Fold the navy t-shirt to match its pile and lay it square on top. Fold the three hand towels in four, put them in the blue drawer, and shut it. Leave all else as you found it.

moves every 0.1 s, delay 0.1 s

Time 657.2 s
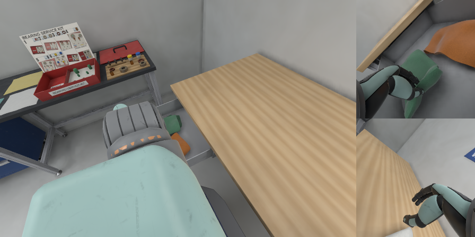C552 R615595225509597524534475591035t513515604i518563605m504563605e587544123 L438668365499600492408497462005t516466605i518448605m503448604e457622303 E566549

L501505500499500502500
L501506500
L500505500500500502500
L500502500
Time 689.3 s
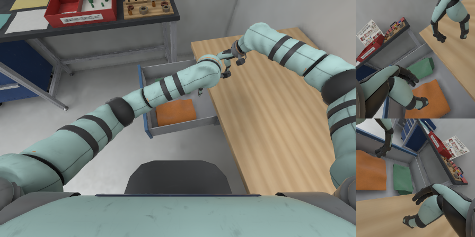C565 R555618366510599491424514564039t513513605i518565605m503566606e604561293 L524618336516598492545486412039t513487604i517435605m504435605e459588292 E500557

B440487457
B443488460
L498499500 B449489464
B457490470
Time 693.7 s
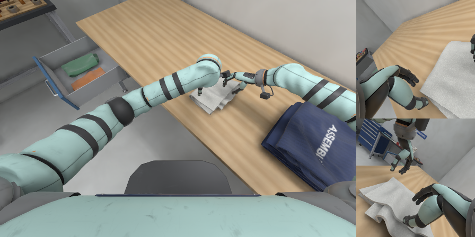C565 R561619339468595504430473566039t513513605i518565605m503566606e629569262 L524618337516598492545486412039t513487604i517435605m504435605e459588293 E500557

R479510479502501506500
R482509483502501504500
R487506488501500503500
R492502493e499503500
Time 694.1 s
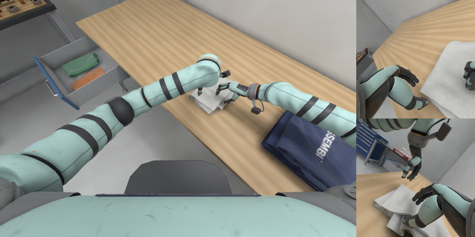C565 R553624331459591508434465567039t513513605i518565605m503566606e629574256 L524618337516598492545486412039t513487604i517435605m504435605e459588293 E500557

Re500499502
hold
hold
R499503499
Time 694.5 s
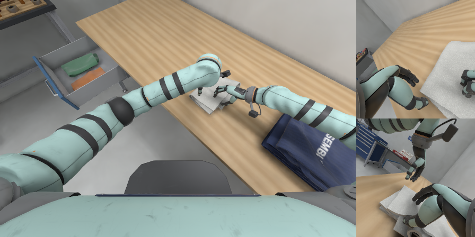C565 R551625329458590508435464566039t513513605i518565605m503566606e629574256 L524618337516598492545486412039t513487604i517435605m504435605e459587293 E500557

R499507498
R499508498
R499507498
R499507498
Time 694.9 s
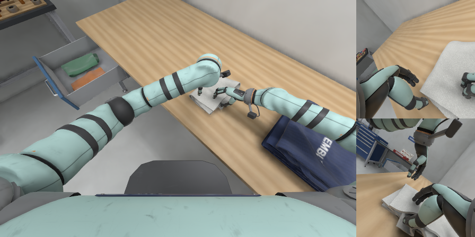C565 R551628329458590508435464566039t513513605i518565605m503566606e629577256 L524618337516598492545486412039t513487604i517435605m504435605e459587293 E500557

R499507498
hold
R499501499
Rm500499500
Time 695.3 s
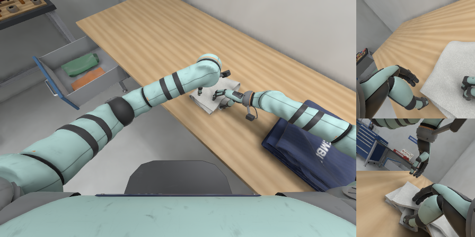C565 R552631329458590508435464566038t513515605i518565605m503566606e628579255 L524618337516598492545486412039t513487604i517435605m504435605e459588293 E500557

Rt500498500
Rm500499499
R498500498t500497500
R497500497
R496500496m500499500
R495500494t500497500
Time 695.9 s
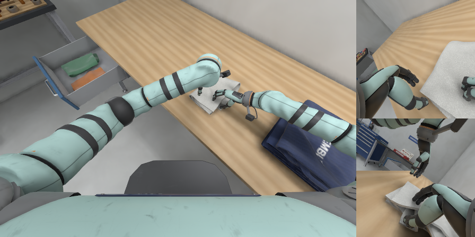C565 R551631328458590508435464566038t513515604i518565605m503565605e628579255 L524618337516598492545486412039t513487604i517435605m504435605e459587293 E500557

R494500494
R494499494t500497500
R494499494
R495500494t501497501
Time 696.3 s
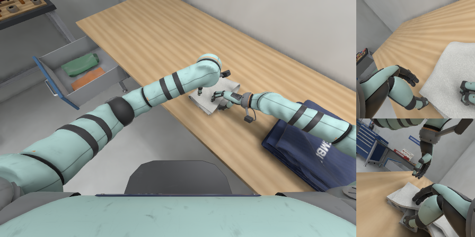C565 R550631327458590508435464566038t512514604i518565605m503565605e628578255 L524618337516598492545486412039t513487604i517435605m504435605e459588293 E500557

R495500494
R494499494t501497501m500500501
R494499494
R494500494t501496500
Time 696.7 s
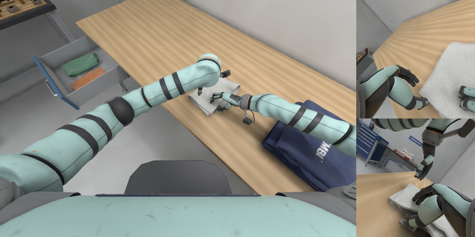C565 R548631325458590508435464566038t512514605i518565605m503565605e628577255 L524618337516598492545486412039t513487604i517435605m504435605e459587293 E500557

R494500494
R495500494t502496500
R495500494
R496500495
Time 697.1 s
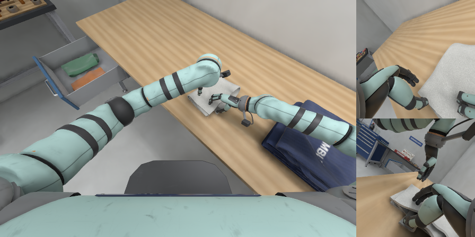C565 R546631323458590508435464566039t512514604i518565605m503565606e629577255 L524618337516598492545486412039t513487604i517435605m504435605e459587293 E500557

R497500497
hold
Rm500500499
hold
Ri500507500m500507500
Ri500508500m500510501
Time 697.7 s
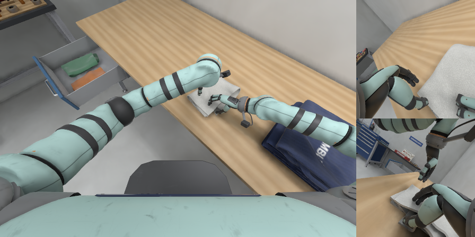C565 R546631322458590508435464566039t513513604i518565605m503565605e629577255 L524618337516598492545486412039t513487604i517435605m504435605e459587293 E500557

Rm500510501
Ri500504500m500510500
Rm500510500
Ri500502500m500510499
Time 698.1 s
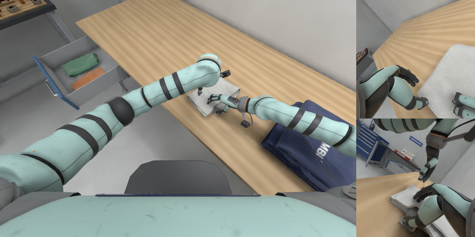C565 R546631322458590508435464566048t513513604i518573605m503575606e629577255 L524618337516598492545486412039t513487604i517435605m504435605e459587293 E500557

hold
Ri500502500
hold
hold
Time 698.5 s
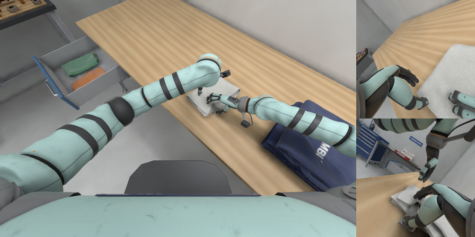C565 R546631322458590508435464566055t513513604i518576605m503585605e629577255 L524618337516598492545486412039t513487604i517435605m504435605e459587293 E500557

hold
L498504502499500500500
L497511506498500501500
L497513507497500501500
L497512507497500501500
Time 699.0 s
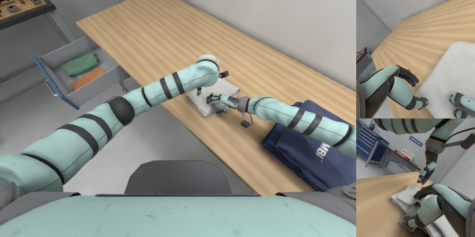C565 R546631322458590508435464566055t513513604i518576605m503585605e629577255 L524621339515598490545484412039t513487604i517435605m504435605e460587293 E500557

L497512507497500501500
L498511506
L498506503499500500500
hold
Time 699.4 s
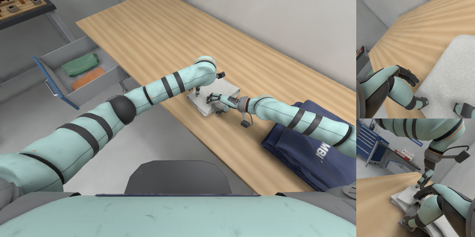C565 R546631322458590508435464566055t513513604i518576605m503585605e629577255 L523627342513598486545481413039t513487604i517435605m504435605e461586293 E500557

hold
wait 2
L499500499
L499502499
L500505499
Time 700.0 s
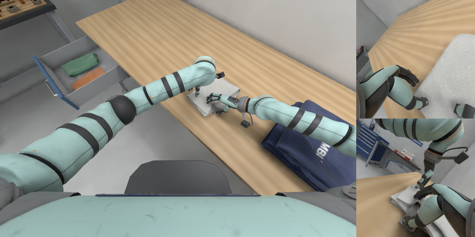C565 R546631322458590508435464566055t513513604i518576605m503585605e629577255 L523627342514598486545481413039t513487604i517435605m504435605e461586293 E500557

L500507499
L499507499
L499506499
L499505499
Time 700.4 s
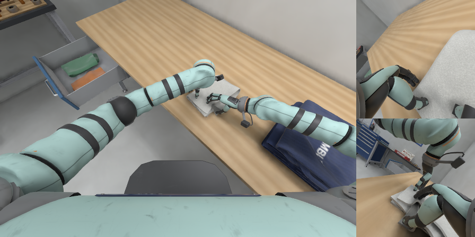C565 R546631322458590508435464566055t513513604i518576605m503585605e629577255 L523631342513598486545481413039t513487604i517435605m504435605e461587293 E500557

L499503499
L499501499
hold
hold
R498500498
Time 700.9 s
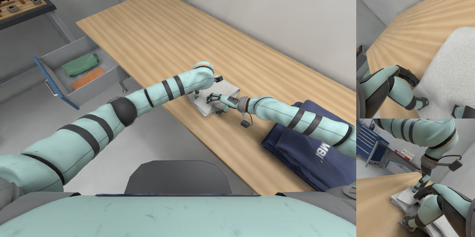C565 R546631322458590508435464566055t513513604i518576605m503585605e629577255 L523632343514598485545481413040t513487604i517435605m504435605e461587293 E500557

R497500497
R496500496 Lt500499500
R495500495
R495499495
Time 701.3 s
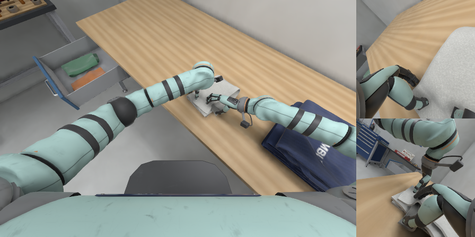C565 R545631321458590508435464566055t513513604i518576605m503585605e629577255 L523632343514598485545481413040t513487604i517435605m504435605e461587293 E500557

R495499495
R495500495
R495500495 Lt499498500
R494500495
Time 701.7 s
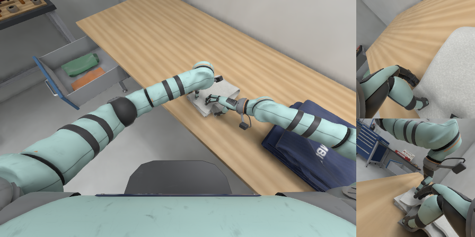C565 R544631320458590508435464566055t513513604i518576605m503585605e628578254 L523632343514598485545481413040t513487604i517435605m504435605e461587293 E500557

R494500495
R495500495
R495500495i499501500
R495500495
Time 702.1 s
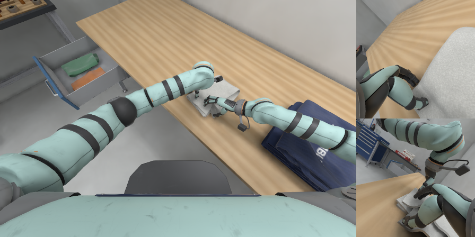C565 R542631318458590508435464566055t513513604i518576605m503585605e628580253 L523632343514598485545481413039t513487604i517435605m504435605e461587293 E500557

R495500495
R496500496
R496500496i500501500
hold
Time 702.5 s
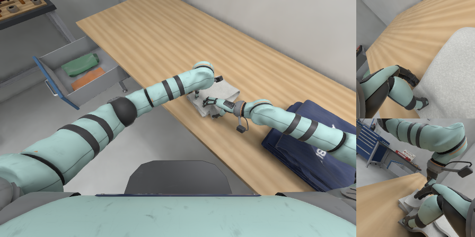C565 R541631317458590508435464566055t513513604i517577605m503585605e628581252 L523632343514598485545481413039t513487604i517435605m504435605e461587293 E500557

hold
hold
hold
R499493499t500501500i501495500m500494500
R500485499i501490500m500488500 Lt500498500
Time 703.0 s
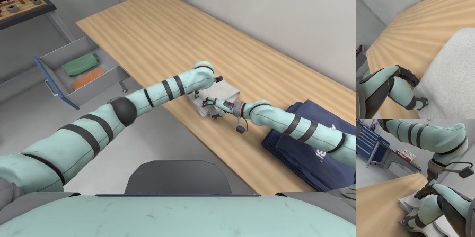C565 R540631317458590508435464566056t513513604i517577605m503585605e627582252 L523632343514598485545481413039t513487604i517435605m504435605e461587293 E500557

R503478500500500498500i501489500m500487500
R507474503500499497500i500496500m500488500
R514477509499499496500t500498500i500499500
R520484514498499495500t500505499i500497499m500500501 Lt500497500
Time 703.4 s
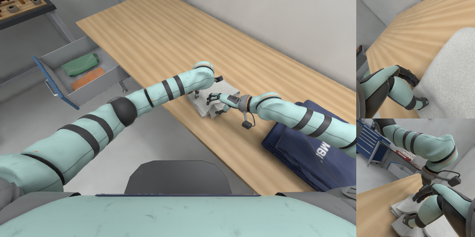C565 R543622318461592507433466566043t513514604i518568606m503571605e630576253 L523632343514598485545481413039t513487604i517435605m504435605e461587293 E500557

R523489517498499495500t499500500i500498500m500499500
R523492518499499495500t500501500m500499500
R521494519498499494500t500507499i500494500m500494499
R519496521498499492500t500499500i500499500m500496500
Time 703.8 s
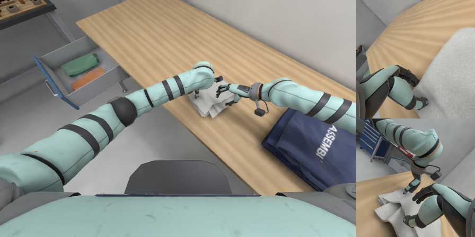C565 R554618326468595504430473566040t513515604i518566605m503569605e632566256 L523632343514598485545481413039t513487604i517435605m504435605e461587293 E500557

R516498525498499491500
R512498527497499491500
R509498528497499490500
R507498530497499490500
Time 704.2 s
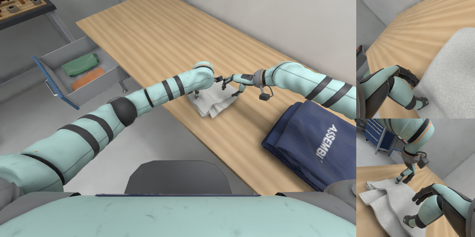C565 R561618337481598499426486565038t513514604i518565605m503565605e630564263 L523632343514598485545481413039t513486604i517435605m504435605e461587293 E500557

R503498530497499490500
R499498530497500489500
R495500529497501488500
R492502528496501488500
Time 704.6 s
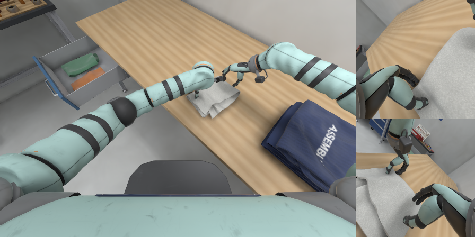C565 R563618350496600494424501565039t513514604i518565605m503565605e622564276 L523632342514598485545481413039t513487604i517435605m504435605e461587293 E500557

R488505528495501488500
R485507526496502488500
R486506520497502490500
R490504513498501493500
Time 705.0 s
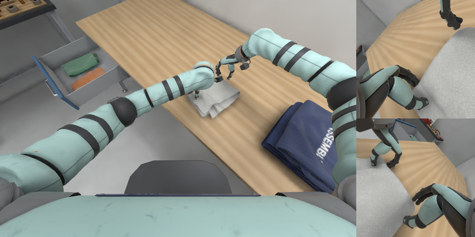C565 R559621362512598486427519565039t513514604i518565605m503565605e608563290 L523632342514598485545481413039t513487605i517435605m504435605e461587292 E500557

R494501506
hold
hold
hold
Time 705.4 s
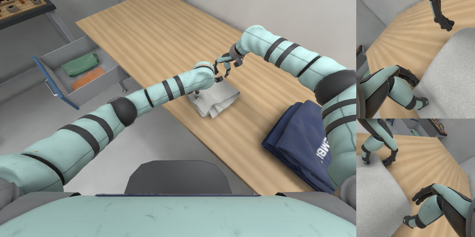C565 R557622365517597485428523565039t513514604i518565605m503565605e602563294 L523632342514598485545481413039t513487605i517435605m504435605e461587292 E500557

R496504500
R494509500
R494510500
R495509501
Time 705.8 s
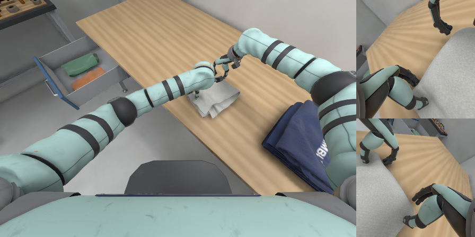C565 R556625365516597485428523565039t513514604i518565605m503565605e601564294 L523632342514598485545481413039t513486605i517435605m504435605e461587292 E500557

R496505500
hold
hold
hold
R499500499
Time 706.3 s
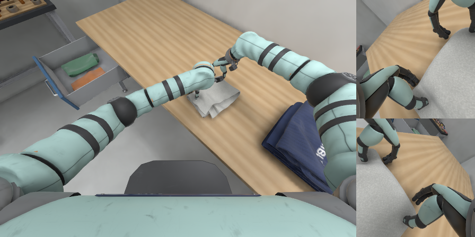C565 R555627365517597485428522565039t513514604i518565605m503565605e599566295 L523632342514598485545481413039t513486605i517435605m504435605e461587292 E500557

R499502499
R499504499
R499506499
R499507499
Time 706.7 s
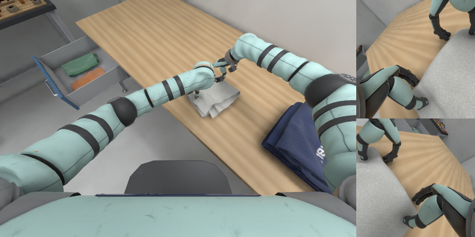C565 R555629365516597485428522565039t513514604i518565605m503565605e599567295 L523632342514598485545481413039t513486605i517435605m504435605e461587292 E500557

R499507499
R499506499
R499504499
hold
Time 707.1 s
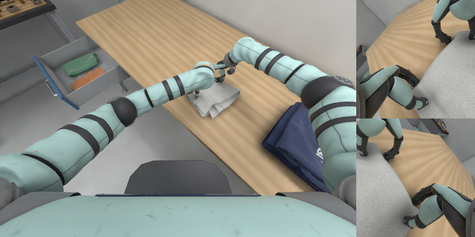C565 R555632365517597485428523565039t513513604i518565605m503565605e598569295 L523632342514598485545481413039t513486605i517435605m504435605e461587293 E500557

R500500499
hold
Rt500501501
Rt500503500i500497500m500497500 Lt500496500i500503500m500502500
Rt500505500i500495500m500495500 Lt500495500i500505500m500505500
Ri500495500m500495500
Rt500505500i500495500m500495500 Lt500495500i500505500m500505500
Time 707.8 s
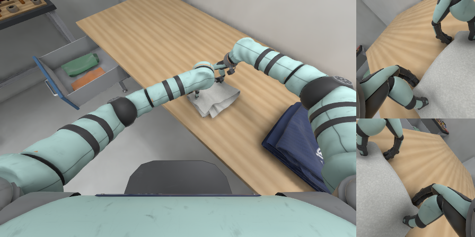C565 R555632365517597485428523565036t513514604i518563605m503563605e598569295 L523632342514598485545481413036t513486605i517437605m504437605e461587293 E500557

Ri500495500m500495500 Lt500495500i500505500m500505500
Rt500505500i500495500m500495500 Lt500494500i500505500
Rt500505500i500495500m500495500 Lt500499500i500505500m500504500
Rt500506500i500495500m500495500 Li500505500m500505500
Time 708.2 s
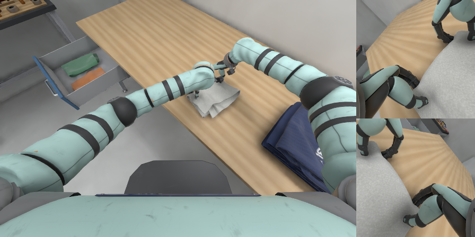C565 R555632365517597485428523565029t513515605i518556605m503557605e598569295 L523632342514598485545481413029t513485605i517443605m504443605e461587293 E500557

Rt500501500i500495500m500495500 Li500505500
Ri500495500m500495500 Li500506500m500505500
Ri500494500m500495500 Li500506500m500505500
Ri500494500m500495500 Li500507500m500505500
